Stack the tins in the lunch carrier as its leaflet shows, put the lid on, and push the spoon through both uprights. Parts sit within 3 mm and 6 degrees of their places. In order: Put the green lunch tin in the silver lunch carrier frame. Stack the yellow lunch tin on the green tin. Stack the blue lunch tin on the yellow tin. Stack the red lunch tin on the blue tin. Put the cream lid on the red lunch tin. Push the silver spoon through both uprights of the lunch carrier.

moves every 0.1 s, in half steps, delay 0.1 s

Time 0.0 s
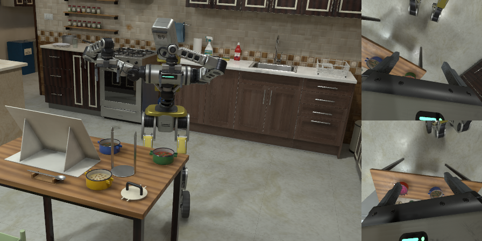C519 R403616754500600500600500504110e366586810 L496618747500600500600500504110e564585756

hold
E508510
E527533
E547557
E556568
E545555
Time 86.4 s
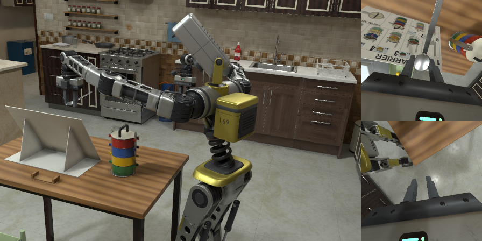C519 R511625693494598479419508558024e583587726 L386619633500600500593500462035e439578586

R393548436464488519500 L503530536501564504500
R392546436464488519500 L502532532501564504500
R392546436464488521500 L503534524499562504500
R393546438464490521500 L502536518499562504500
R393546438465490523500 L503540510499564504500
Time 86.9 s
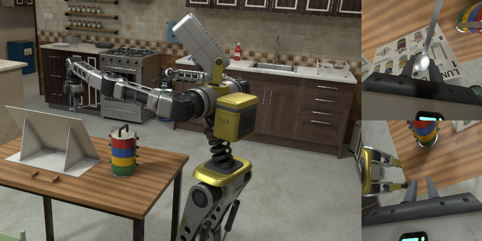C519 R482638675484583446411512544024e562599724 L386628642496600501554503416035e440582592

R391544438465492523500 L503544504499564504500
R393544438467492523500 L502544500499564504500
R395544439467492525500 L502546498499562504500
R398540443467494525500 L502544498497558504500
R406538448471496522500 L504542497497554504500
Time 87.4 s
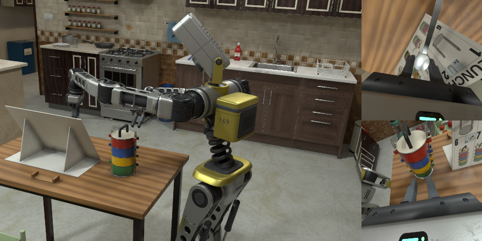C519 R453650658476556421406506532024e540617710 L387640643492600503495502400035e438588586

R430528459478498517500 L502534498498540502500
R454518474485498512500 L502526498498524502500
R478510489493500507500 L502514500498512500500
hold
L500500500500500500500
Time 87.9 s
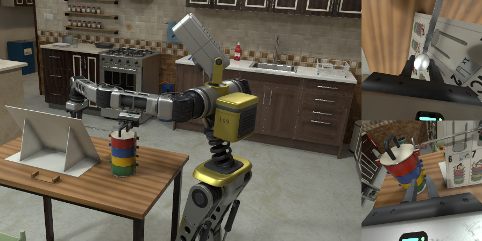C519 R440656649473540412404501530024e526624693 L387647642491600503468500405035e437592584

L500498500
hold
hold
hold
L504500497
L510500497
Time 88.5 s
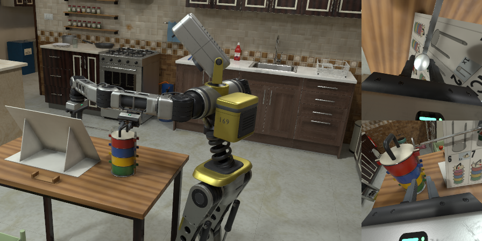C519 R440656650473540413405500530024e526625693 L387647642491600503468500405035e437592584

L511498494
L511498494
L511500494
L514500496
L514500496
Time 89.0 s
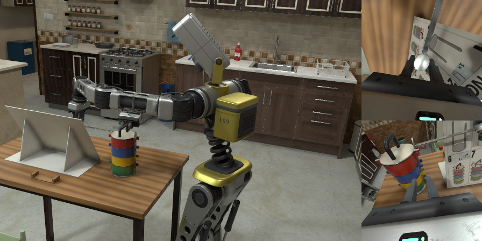C519 R440656650473540413405500530024e526625693 L391647641491600503468500405035e436592580

L512500496
hold
L508500499
hold
hold
hold
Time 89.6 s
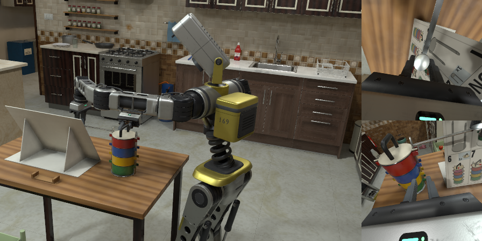C519 R439656650473540413405501530024e526625693 L392647641491600503468500405035e435592578

L500500500
L494502503
L491502505
L491502505
L487500506
L489500506
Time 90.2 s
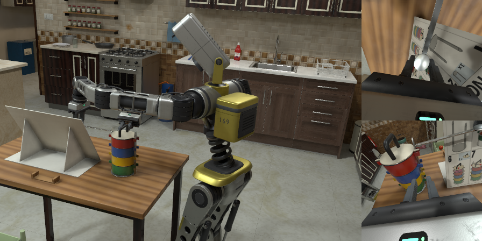C519 R440656649473540413405500530024e526625693 L390647641491600503468500405035e436592581

L496500503
L502500498
L506500497
L506500497
hold
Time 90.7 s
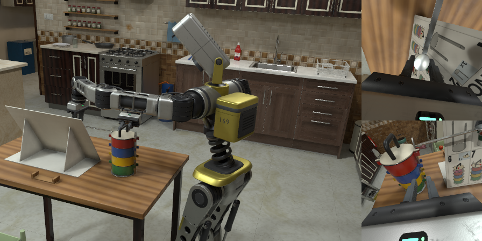C519 R440656649473540413405500530024e526625693 L389647642491600503468500405035e436592581

hold
hold
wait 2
L504500499
L508500499
L508500497
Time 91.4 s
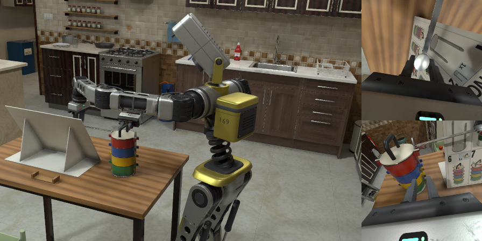C519 R440656650473540413405500530024e526625693 L390648641491600503468500405035e436592581

L509500495
L509500495
L510500497
hold
hold
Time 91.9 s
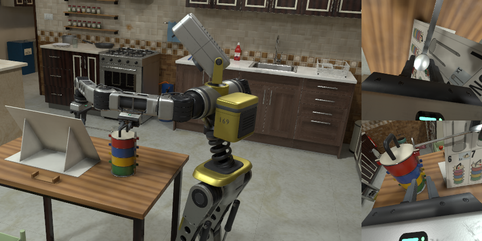C519 R440656649473540413405500530024e526625693 L393648641491600503468500405035e435592578

hold
L502500500
hold
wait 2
L512498496
L525498491e497490476
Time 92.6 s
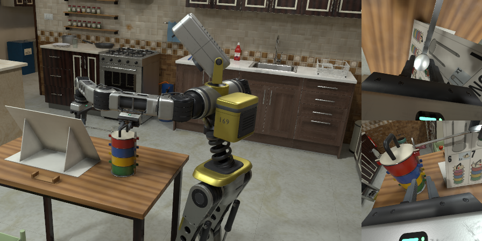C519 R440656650473540413405500530024e526625693 L393648640491600503468500405035e435592577

L538500485
L550500481
L558500480
L558498478
L556498478
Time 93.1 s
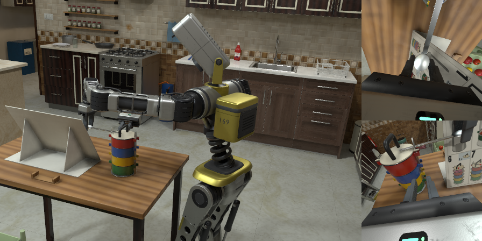C519 R440656650473540413405500530024e526625693 L404648637491600503468500405035e435590567

L552500481
L539500487
L525500493
L512500496
L504500499
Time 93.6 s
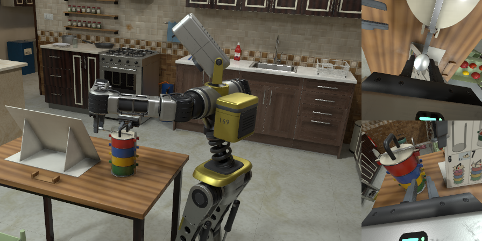C519 R440656650473540413405500530024e526625693 L416647632491600503468500405035e435590560

hold
hold
hold
L504500497
L508500497
L510500497
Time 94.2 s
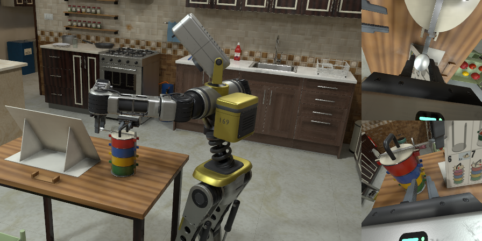C519 R440656650473540413405500530024e526625693 L418648632491600503468500405035e435590560

L510500497
L510500497
L510498497
L506498497
hold
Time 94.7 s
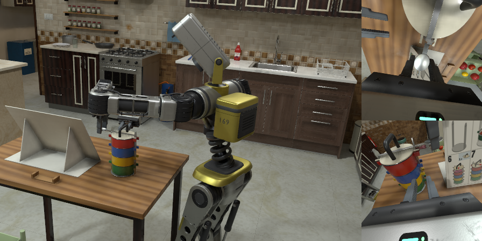C519 R440656650473540413405500530024e526625693 L420647631491600503468500405035e435590558

hold
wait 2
L506500497
L510500497
L514500496
L514500496
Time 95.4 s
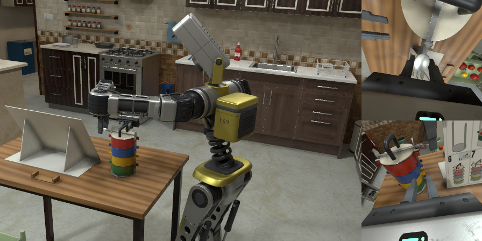C519 R440656650473540413405500530024e526625693 L422647631491600503468500405035e435590558

L513500494
L511500494
hold
hold
hold
L500500500500500500523
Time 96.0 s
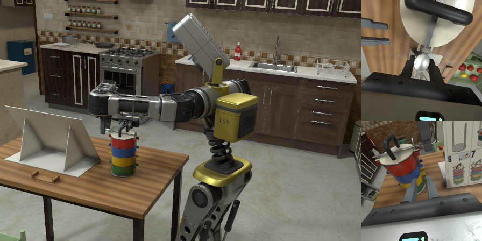C519 R440656650473540413405500530024e526625693 L424647630491600503468500405035e435590556

R502498500 L502498500
R511492507 L502486500
R522484515 L502470500
R531478520 L504458499
R535476522 L506448499
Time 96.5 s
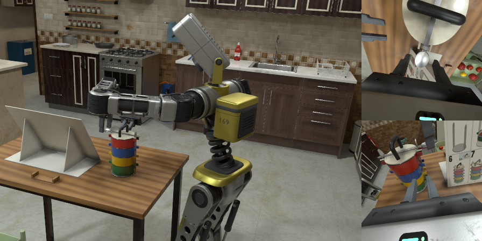C519 R443654652473540413405500530024e529625696 L425643630491600503468500405058e435589556

R535476522 L506438497
R533478522 L506436497e504468499
R529480520 L504448499
R524484515 L504466499
R513490508 L502484500
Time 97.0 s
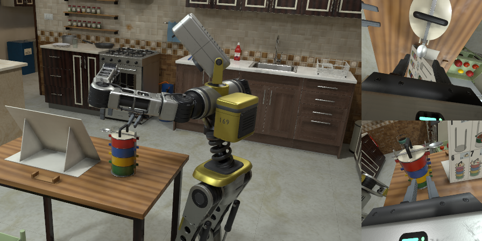C519 R452648658472540413405500530024e538625706 L426628629491600503468500405058e436582556

L500494500
hold
hold
hold
hold
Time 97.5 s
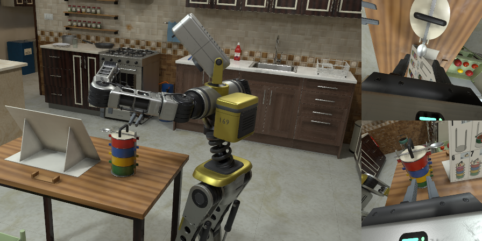C519 R453647658473540413405500530024e540624707 L426626629491600503468500405058e436581556

hold
hold
hold
hold
hold
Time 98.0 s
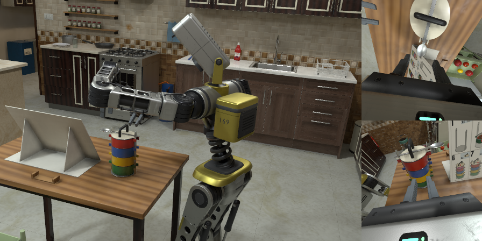C519 R453647658473540413405500530024e540624707 L426626629491600503468500405058e436582556

done
